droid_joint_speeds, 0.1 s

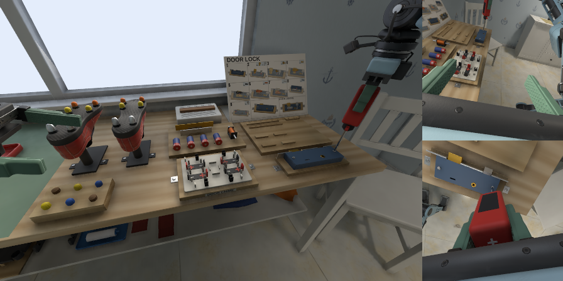R joints -6 133 35 59 -57 93 -35, 572 -519 208, 0 -1 -100, 55 -84 1, 42. L joints 86 39 -12 107 -63 83 -31, 494 169 250, 1 -96 -26, -100 -1 0, 110. Torso joints 262. Base. Camera 242 -18 397, 79 -18 -59, -22 -98 0

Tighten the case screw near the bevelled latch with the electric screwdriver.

[0.00, 0.00, 0.00, 0.00, 0.00, 0.00, 0.00, 0.71, 0.00, 0.00, 0.00, 0.00, 0.00, 0.00, 0.00, 0.00, 0.000, 0.000, 0.000, 0.00]
